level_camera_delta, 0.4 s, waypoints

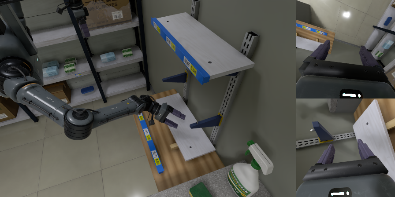R 103 754 542, 85 42 -32, -44 90 -2, 72. L -387 411 943, 0 100 0, -44 0 90, 94. Base. Camera 954, -6 72 69, 100 8 0

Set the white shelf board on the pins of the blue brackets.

R464580543519450492500 L500500500 B500500500
